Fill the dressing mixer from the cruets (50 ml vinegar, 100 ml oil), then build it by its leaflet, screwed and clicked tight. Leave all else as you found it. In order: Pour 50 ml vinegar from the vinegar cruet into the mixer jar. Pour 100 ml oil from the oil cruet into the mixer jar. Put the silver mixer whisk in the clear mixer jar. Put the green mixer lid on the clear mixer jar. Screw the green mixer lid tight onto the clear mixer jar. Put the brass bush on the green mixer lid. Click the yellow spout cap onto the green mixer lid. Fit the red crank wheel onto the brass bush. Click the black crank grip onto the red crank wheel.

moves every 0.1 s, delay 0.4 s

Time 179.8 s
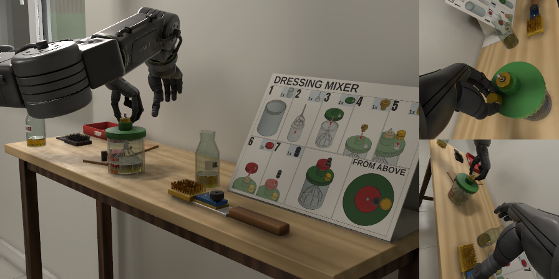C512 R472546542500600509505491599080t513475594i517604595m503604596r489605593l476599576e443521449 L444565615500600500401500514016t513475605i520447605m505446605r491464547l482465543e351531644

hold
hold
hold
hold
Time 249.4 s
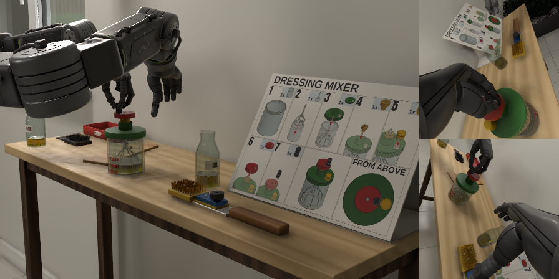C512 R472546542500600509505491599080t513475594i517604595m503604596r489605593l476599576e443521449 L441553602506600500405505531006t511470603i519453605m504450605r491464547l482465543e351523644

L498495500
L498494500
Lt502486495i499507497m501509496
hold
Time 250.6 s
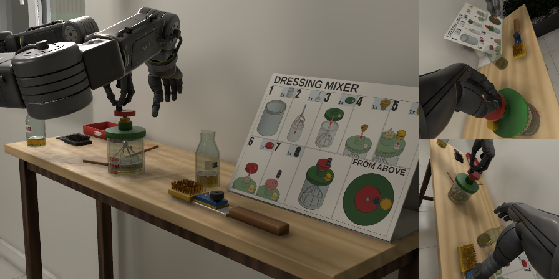C512 R472546542500600509505491599080t513475594i517604595m503604596r489605593l476599576e443521449 L441551602505600500405504531007t512471604i520453605m505449605r491464547l482465543e352522644

hold
hold
hold
hold
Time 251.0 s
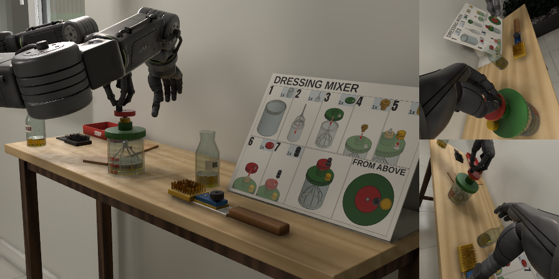C512 R472546542500600509505491599080t513475594i517604595m503604596r489605593l476599576e443521449 L441551602505600500405504531007t512471604i520453605m505449605r491464547l482465543e352522644

hold
hold
hold
hold
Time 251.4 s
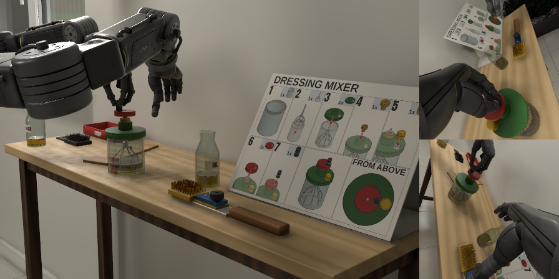C512 R472546542500600509505491599080t513475594i517604595m503604596r489605593l476599576e443521449 L441551602505600500405504531007t512471604i520453605m505449605r491464547l482465543e352522644

hold
hold
hold
hold
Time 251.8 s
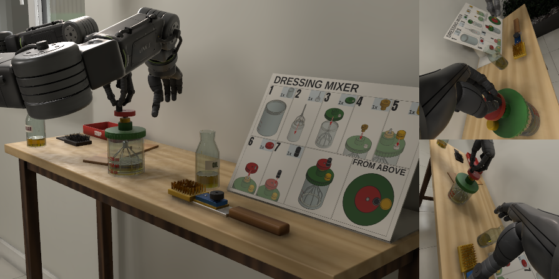C512 R472546542500600509505491599080t513475594i517604595m503604596r489605593l476599576e443521449 L441551602505600500405504531007t512471604i520453605m505449605r491464547l482465543e352522644

hold
hold
Lt503484494i499506498
hold
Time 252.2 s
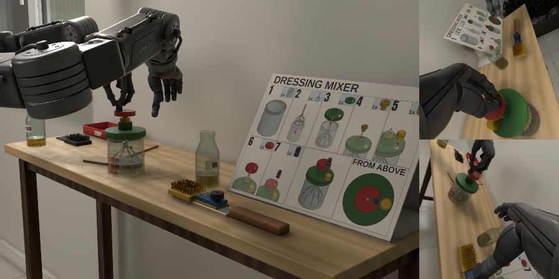C512 R472546542500600509505491599080t513475594i517604595m503604596r489605593l476599576e443521449 L441551602505600500405504531007t512471604i520453605m505449605r491464547l482465543e352522644

hold
hold
hold
hold
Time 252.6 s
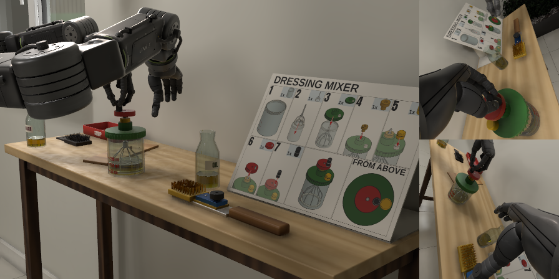C512 R472546542500600509505491599080t513475594i517604595m503604596r489605593l476599576e443521449 L441551602505600500405504531007t513471604i520452605m505449605r491464547l482465543e352522644

hold
hold
hold
hold
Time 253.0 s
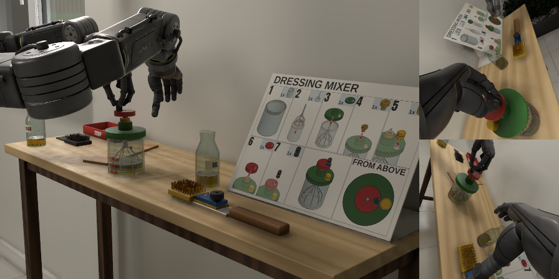C512 R472546542500600509505491599080t513475594i517604595m503604596r489605593l476599576e443521449 L441551602505600500405504531007t513471604i520452605m505449605r491464547l482465543e352522644

L498502500
L498505500t501489496i499505498m500507497
Lt500496499i499502499m500503499
Lt500501500i500499500m500499500
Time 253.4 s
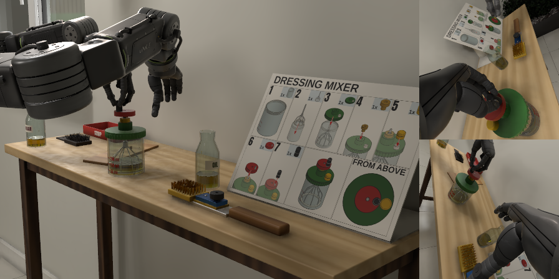C512 R472546542500600509505491599080t513475594i517604595m503604596r489605593l476599576e443521449 L441551602505600500405504531007t513471604i520452605m505449605r491464547l482465543e352522644

Lt500501500i500499500m500499500
Lt500502500i500498500m500498500
Lt500502500i500497500m500498500
L499500500t500506500i500492500m500494500r500501501l500500501
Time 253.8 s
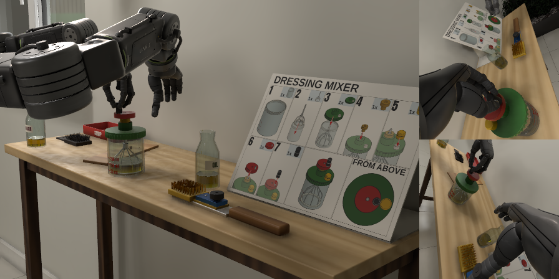C512 R472546542500600509505491599080t513475594i517604595m503604596r489605593l476599576e443521449 L441553602505600500405504531008t513471604i521452605m505449605r491464547l482465543e351522644

Lt500506500i499491500m500494500r500500503l501502502
Li499494500m500497500r500501504l500501503
Ll501502504
L498498500r500502504l500501505
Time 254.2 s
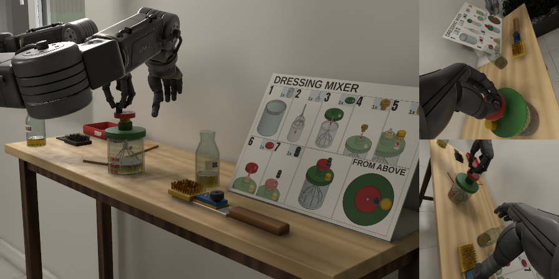C512 R472546542500600509505491599080t513475594i517604595m503604596r489605593l476599576e443521449 L441553602505600500405504531016t513475604i521447605m505445605r491464547l482465543e351522644

L498491500r500501504
L497482499t500504501i500497500m500497500r500501503
L491474494t500509501i500492500m500491500e500485499
L484470487t500514500i500487500m500486500r500500501e497481500
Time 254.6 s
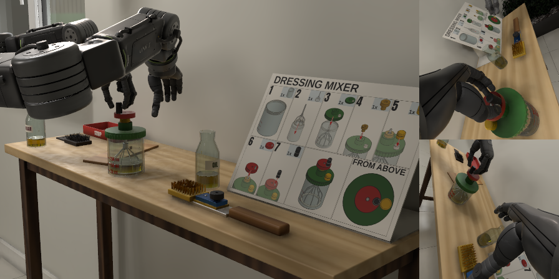C512 R472546542500600509505491599080t513475594i517604595m503604596r489605593l476599576e443521449 L441553602505600500405504531025t512479604i520441605m505442605r491465552l482468547e352522644

L473469478t500517500i500484500m500483500e492479502
L466469471t500515500i500485500m500485500
L463471469t500510500
L465474470e491476500
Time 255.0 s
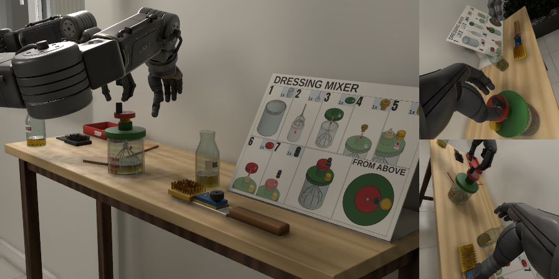C512 R472546542500600509505491599080t513475594i517604595m503604596r489605593l476599576e443521449 L439547601505600500405504531035t512485605i520436605m505436605r491466555l482468550e351520644

L471480476e491473498
L479486483e492477498
L487492491e496487498
hold
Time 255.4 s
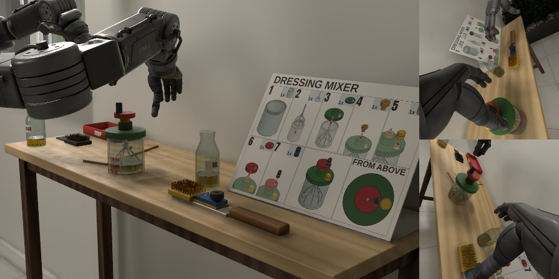C512 R472546542500600509505491599080t513475594i517604595m503604596r489605593l476599576e443521449 L429536591505600500405505531069t512501605i520420605m505420605r491466555l482468550e348513645

hold
hold
hold
hold
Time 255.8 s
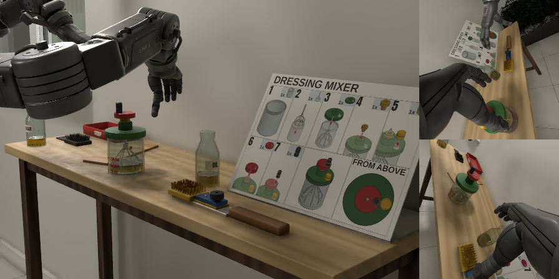C512 R472546542500600509505491599080t513475594i517604595m503604596r489605593l476599576e443521449 L422532585505600500405505531070t512502605i520419605m505419605r491466555l482468550e345505644

hold
hold
hold
hold
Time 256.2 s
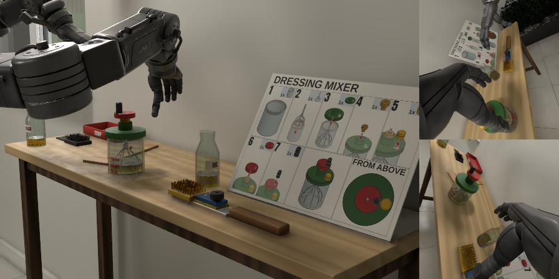C512 R472546542500600509505491599080t513475594i517604595m503604596r489605593l476599576e443521449 L422532585505600500405504531070t512502605i520419605m505419605r491466555l482468550e345505644

hold
hold
hold
hold
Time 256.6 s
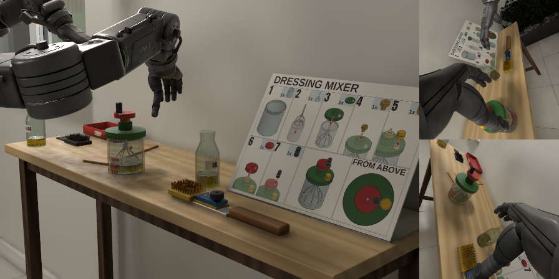C512 R472546542500600509505491599080t513475594i517604595m503604596r489605593l476599576e443521449 L422532585505600500405504531070t512502605i520419605m505419605r491466555l482468550e345505644

hold
hold
hold
hold
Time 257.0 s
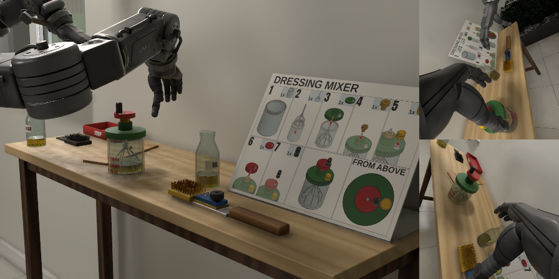C512 R472546542500600509505491599080t513475594i517604595m503604596r489605593l476599576e443521449 L422532585505600500405504531070t512502605i520419605m505419605r491466555l482468550e345505644

hold
hold
hold
hold
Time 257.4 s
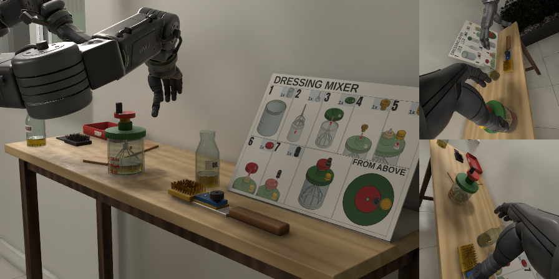C512 R472546542500600509505491599080t513475594i517604595m503604596r489605593l476599576e443521449 L422532585505600500405504531070t512502605i520419605m505419605r491466555l482468550e345505644

hold
hold
hold
hold
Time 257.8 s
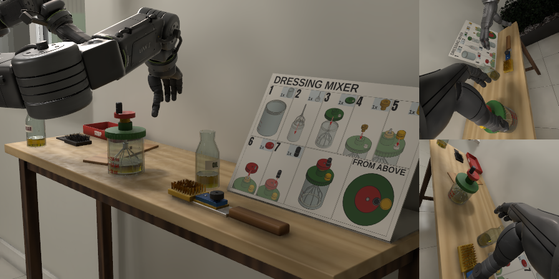C512 R472546542500600509505491599080t513475594i517604595m503604596r489605593l476599576e443521449 L422532585505600500405504531070t512502605i520419605m505419605r491466555l482468550e345505644

hold
hold
hold
hold
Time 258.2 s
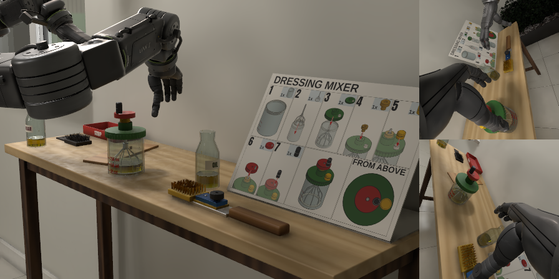C512 R472546542500600509505491599080t513475594i517604595m503604596r489605593l476599576e443521449 L422532585505600500405504531070t512502605i520419605m505419605r491466555l482468550e345505644

hold
hold
hold
hold
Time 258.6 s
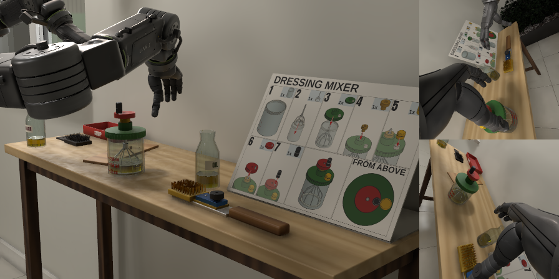C512 R472546542500600509505491599080t513475594i517604595m503604596r489605593l476599576e443521449 L422532585505600500405504531070t512502605i520419605m505419605r491466555l482468550e345505644

hold
hold
hold
hold
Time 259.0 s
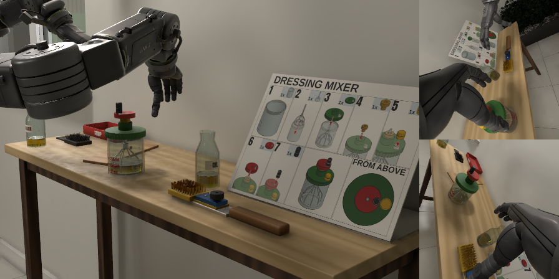C512 R472546542500600509505491599080t513475594i517604595m503604596r489605593l476599576e443521449 L422532585505600500405504531070t512502605i520419605m505419605r491466555l482468550e345505644

hold
hold
hold
hold
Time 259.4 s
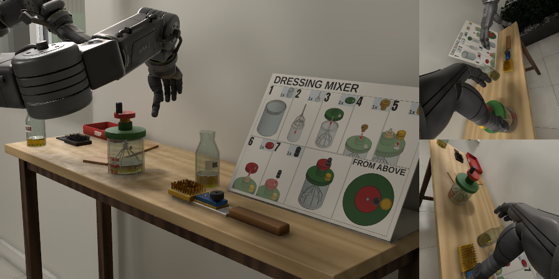C512 R472546542500600509505491599080t513475594i517604595m503604596r489605593l476599576e443521449 L422532585505600500405504531070t512502605i520419605m505419605r491466555l482468550e345505644

hold
hold
hold
hold
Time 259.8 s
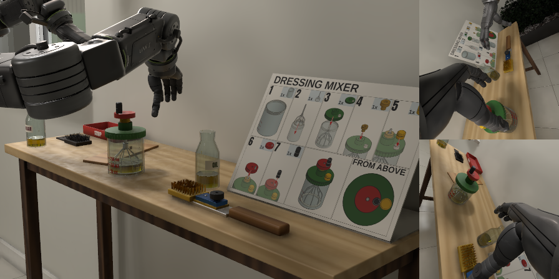C512 R472546542500600509505491599080t513475594i517604595m503604596r489605593l476599576e443521449 L422532585505600500405504531070t512502605i520419605m505419605r491466555l482468550e345505644

hold
hold
hold
hold
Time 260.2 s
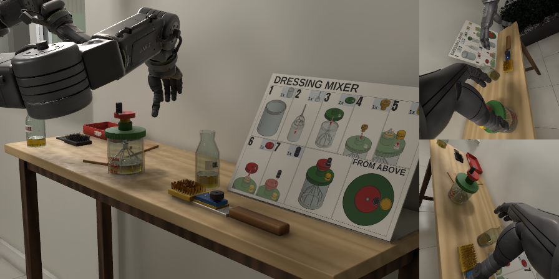C512 R472546542500600509505491599080t513475594i517604595m503604596r489605593l476599576e443521449 L422532585505600500405504531070t512502605i520419605m505419605r491466555l482468550e345505644

hold
hold
hold
hold
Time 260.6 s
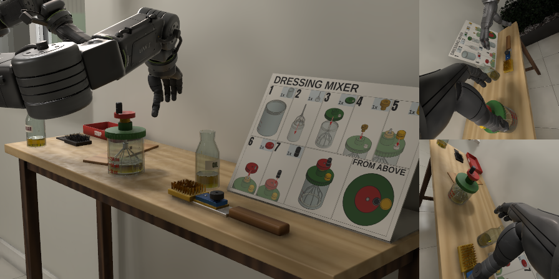C512 R472546542500600509505491599080t513475594i517604595m503604596r489605593l476599576e443521449 L422532585505600500405504531070t512502605i520419605m505419605r491466555l482468550e345505644

hold
hold
hold
hold
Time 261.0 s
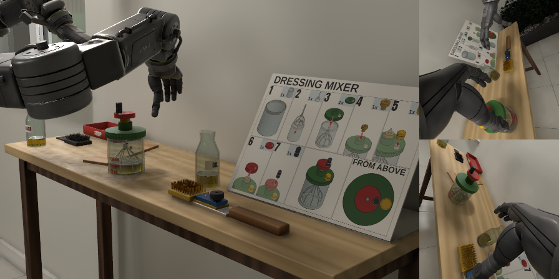C512 R472546542500600509505491599080t513475594i517604595m503604596r489605593l476599576e443521449 L422532585505600500405504531070t512502605i520419605m505419605r491466555l482468550e345505644

hold
hold
hold
hold
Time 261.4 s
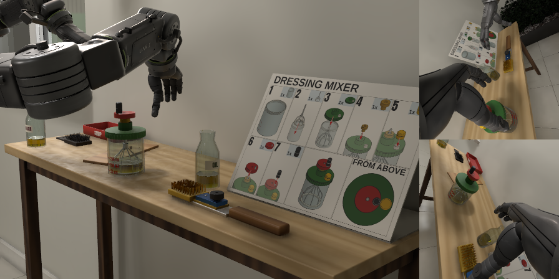C512 R472546542500600509505491599080t513475594i517604595m503604596r489605593l476599576e443521449 L422532585505600500405504531070t512502605i520419605m505419605r491466555l482468550e345505644

hold
hold
hold
hold
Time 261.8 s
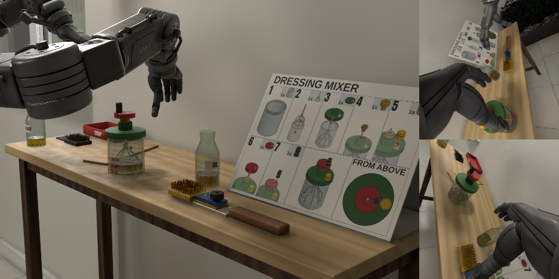C512 R472546542500600509505491599080t513475594i517604595m503604596r489605593l476599576e443521449 L422532585505600500405504531070t512502605i520419605m505419605r491466555l482468550e345505644

done
